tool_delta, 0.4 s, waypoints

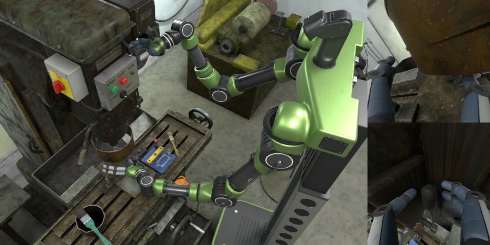R -212 819 1059, -94 34 4, 4 0 100, 50, tips 0 -34 146, 12 33 147, -12 33 147. L -326 1277 830, -91 -2 41, 35 48 81, 126, tips 0 75 145, 12 -74 147, -12 -74 147. Base. Camera 1355, 1 77 64, 100 -1 0

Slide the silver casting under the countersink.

R500499507500500500501t500500500i500500500m500500500 L500508515500500501500t500505498 B500500500
